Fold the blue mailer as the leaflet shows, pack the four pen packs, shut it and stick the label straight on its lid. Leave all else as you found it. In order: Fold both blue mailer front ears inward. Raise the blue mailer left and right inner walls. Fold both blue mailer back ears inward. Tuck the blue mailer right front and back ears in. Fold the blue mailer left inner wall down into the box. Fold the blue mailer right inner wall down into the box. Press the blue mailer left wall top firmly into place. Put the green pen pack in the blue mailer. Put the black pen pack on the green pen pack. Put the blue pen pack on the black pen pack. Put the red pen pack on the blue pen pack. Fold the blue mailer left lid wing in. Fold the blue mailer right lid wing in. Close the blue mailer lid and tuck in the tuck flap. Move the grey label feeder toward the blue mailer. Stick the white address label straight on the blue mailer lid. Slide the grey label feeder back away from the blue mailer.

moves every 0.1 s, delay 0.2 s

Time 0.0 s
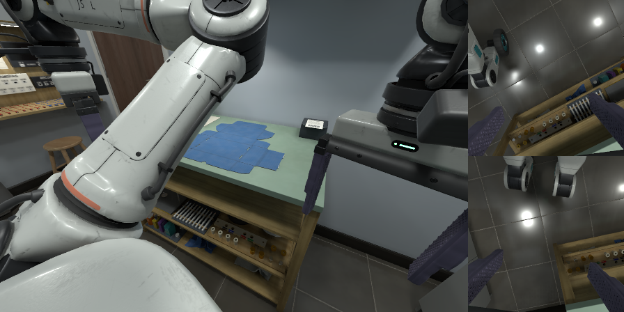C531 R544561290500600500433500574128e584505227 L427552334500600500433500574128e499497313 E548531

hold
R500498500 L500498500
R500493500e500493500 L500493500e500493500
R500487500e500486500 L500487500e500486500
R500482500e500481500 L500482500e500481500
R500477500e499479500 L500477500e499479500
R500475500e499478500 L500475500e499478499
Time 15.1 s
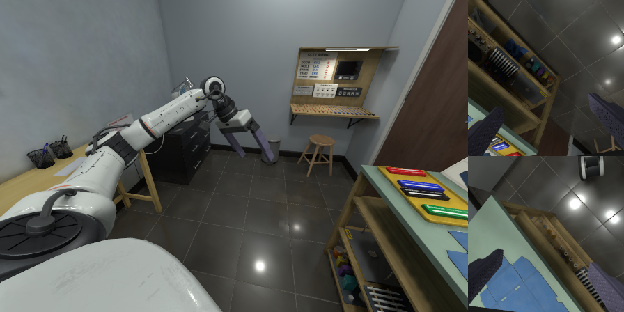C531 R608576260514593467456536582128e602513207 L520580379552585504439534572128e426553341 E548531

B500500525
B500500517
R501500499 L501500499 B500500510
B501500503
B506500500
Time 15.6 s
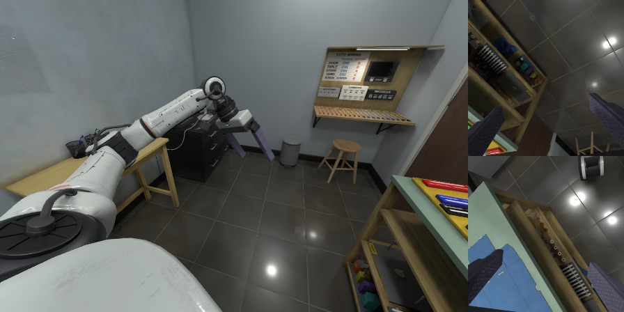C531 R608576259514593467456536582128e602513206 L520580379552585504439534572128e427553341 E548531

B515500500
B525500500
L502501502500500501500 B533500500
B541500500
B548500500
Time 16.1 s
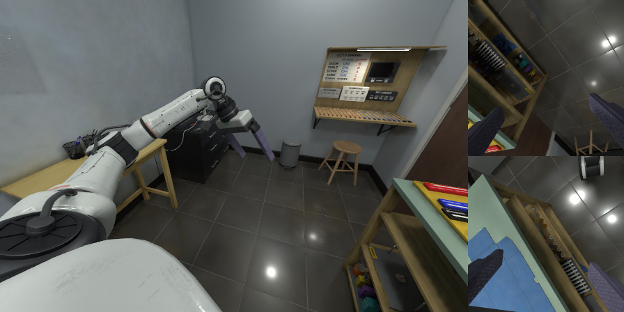C531 R608576259514593467456536582128e602513206 L520580379551586504439534572128e427553341 E548531

B554500500
B559500501
L500501500 B563500501
B566500500
B567500500
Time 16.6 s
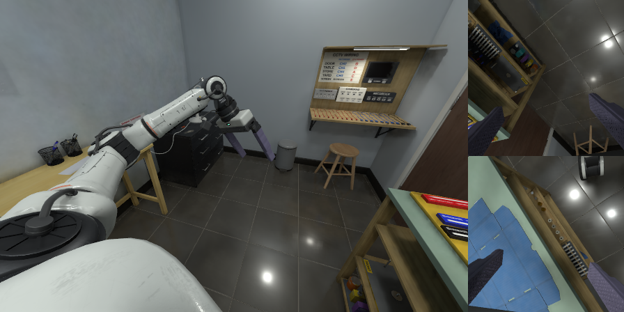C531 R608576259514593467456536582128e602513206 L520580379551586504439533572128e427553341 E548531

B567500500
B566500500
B563500500
B560500500
B555500500
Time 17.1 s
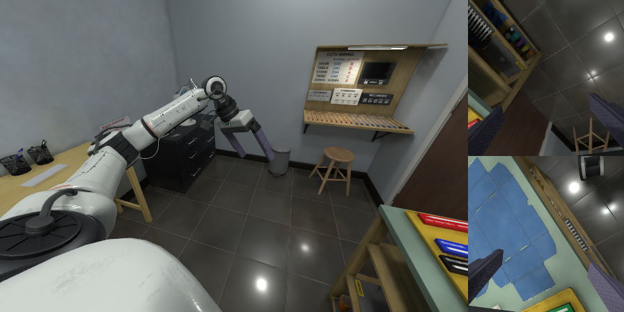C531 R608576259514593467456536582128e602513206 L520580379551586504439533572128e427553341 E548531

B548500500
B541500500
B534500500
B525500500
B516500500
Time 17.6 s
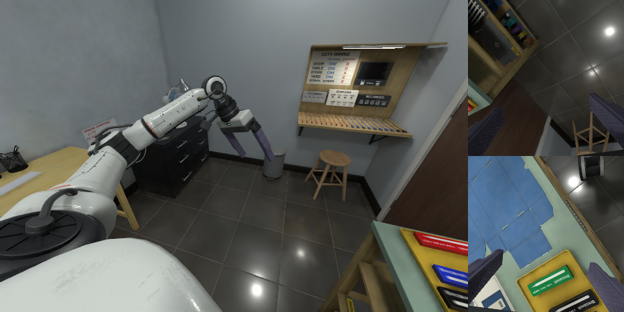C531 R608576259514593467456536582128e601513205 L520580379551586504439533572128e426553340 E548531

B507500500
B501500497
B500500489
B500500480
B500500471
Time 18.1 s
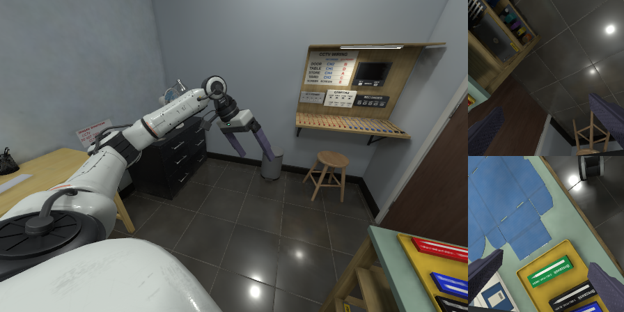C531 R608576259514593467456536582128e602513206 L520580379551586504439533572128e427553341 E548531

R501500499 L501500500 B500500463
B501500455
L501500500 B501500447
L501500500500501500500 B500500440
R500500499 L501500499 B500500435
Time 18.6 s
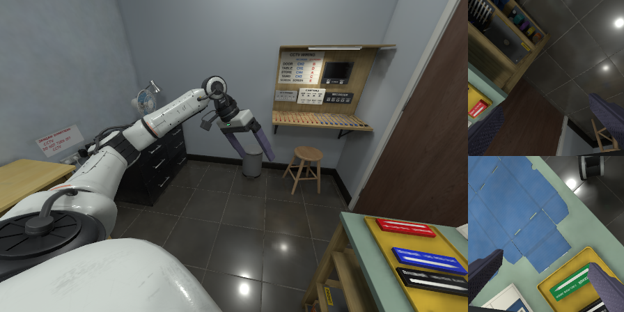C531 R608576259514593467456536582128e602513209 L521580379551586503439533572128e424553340 E548531

B500500431
B500500427
B500500424
R500500499 B500500421
B500500421
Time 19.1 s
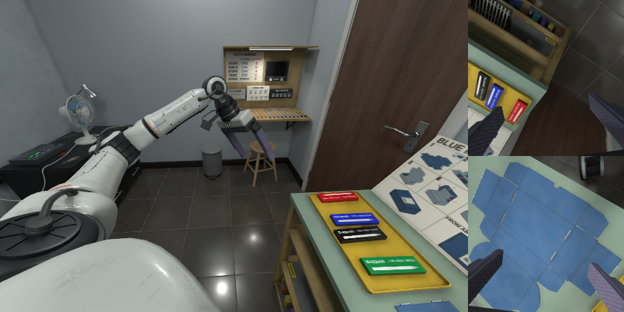C531 R608576259514593467456536582128e602513209 L521580379551586503439533572128e424553340 E548531

B500500421
B500500423
B500500425
B500500428
B500500432
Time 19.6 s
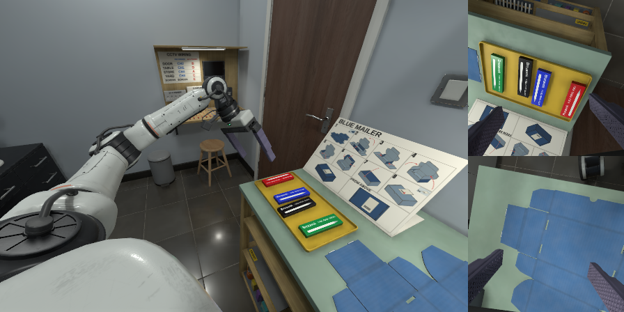C531 R608576259514593467456536582128e602513206 L521580379551586503439533572128e428553341 E548531

B500500438
B500500444
R500500501 B500500451
B500500458
L499500500 B500500467
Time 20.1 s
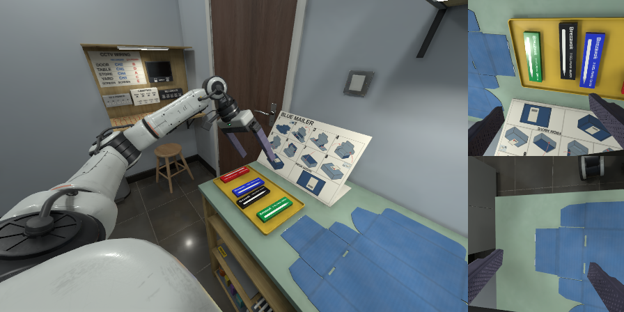C531 R608576259514593467456536582128e602513206 L521580379551586503439533572128e428553342 E548531

R499500500 B500500475
R499500501 L499500501 B500500484
L498500501 B500500493
L499500501500499500500
hold
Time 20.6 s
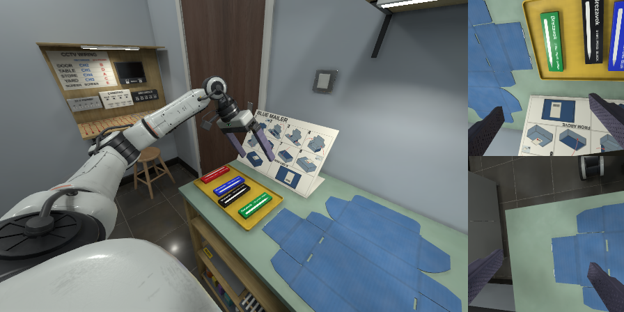C531 R608576259514593467456536582128e602513206 L520580379551586503439533572128e427553341 E548531

hold
R500500500
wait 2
E495502
E474508
E442517
E411527
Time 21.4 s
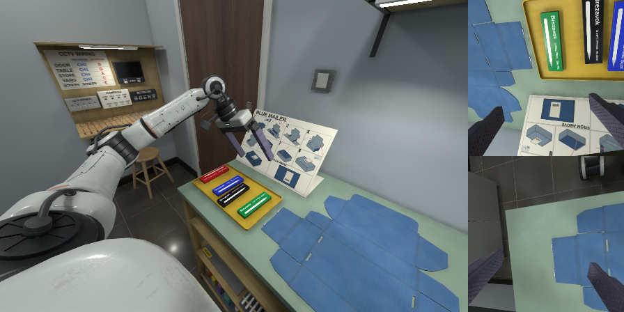C532 R606576266516593468451536580128e603513213 L511579380551586507435533568128e421553337 E544532

E392532
E391533
E409527
E441518
hold
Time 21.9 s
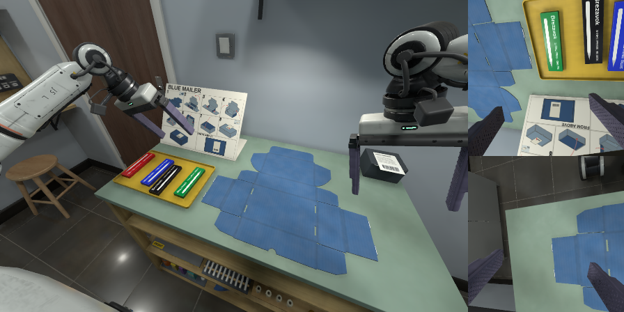C540 R575573313530593479419536547128e598509265 L437576368541586530410533528128e378549287 E516540

hold
hold
hold
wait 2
R494514493501498504460e507497494 L519509484497500503460
R487528486503495508460e516499490 L538519467493501506460
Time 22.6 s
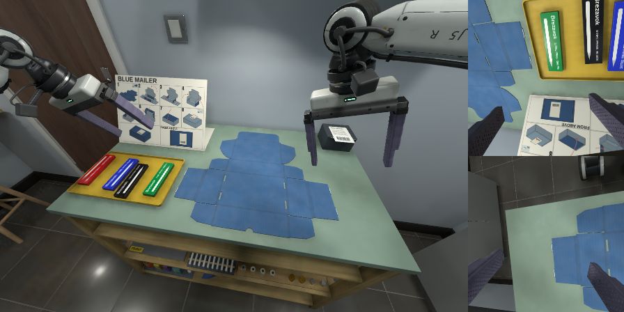C542 R566572321531593482415536538128e594509275 L423576361538586534408533519128e373549274 E510542

R486532483504494509460e520506490 L545522461492501507460
R486532484503494509500 L544522462492501507500
R486533485503495510460 L543523462492501507500
R486533486503495510462 L543522462492502507460
R488534487503495509500 L544522462491502506461
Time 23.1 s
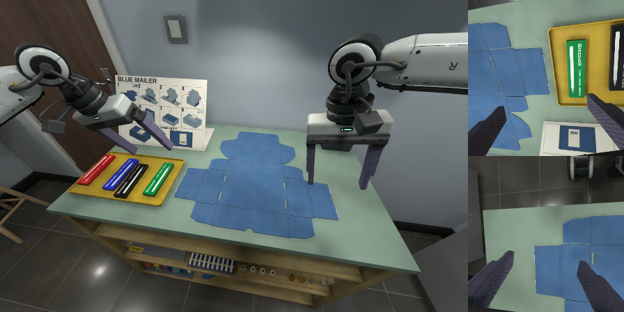C542 R559589312517598491407519530067e604513270 L446587341526594522404523516089e377552280 E510542

R491535490503494509500 L542525463491501506500
R494537493503494509500 L537533467492501507500
R496538496503495509500 L531541473492501507500
R498538498503495510500 L519551484491501506500
R500536499503494509500 L507554494492501506500
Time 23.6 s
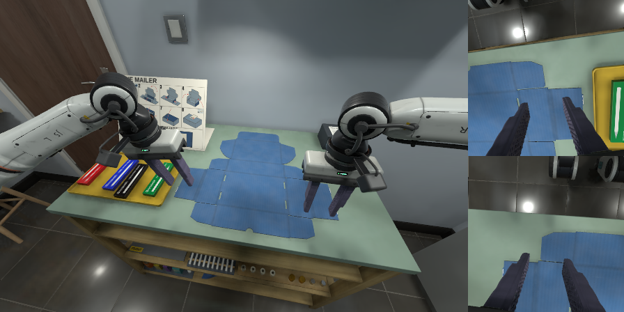C542 R554609307501600498402501521050e613525266 L467604322513599506402512515050e392561293 E510542

R500522500502497505500 L501535498
R500506500501499502500
L499500500500500500500
hold
hold
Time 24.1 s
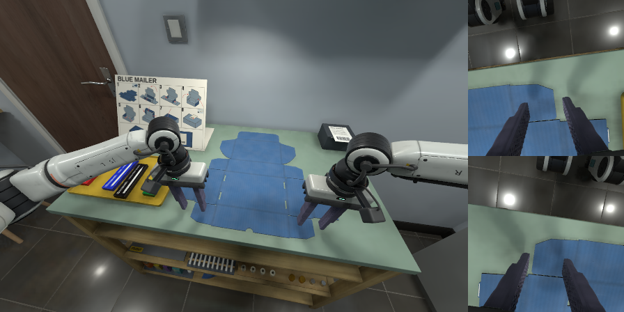C542 R554619307492600501402492515050e617531263 L469619321508600499401508515050e396567294 E510542

R500511501 L502510501
R501521502 L503520502
R501519502 L503519502
R501512502 L502512501
hold
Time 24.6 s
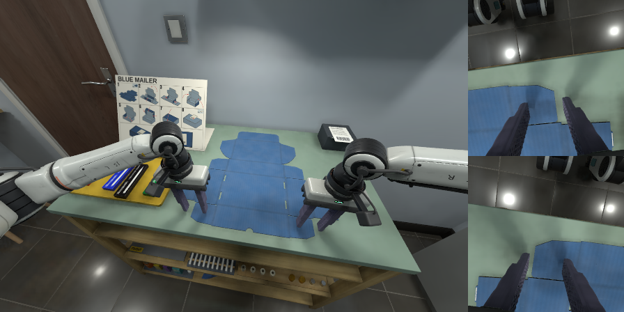C542 R554626308492600501402492515050e617534264 L470626321507600499401507515050e397569293 E510542

R500504500 L501504500
hold
hold
R500502500 L501502499
R498501501 L503501499
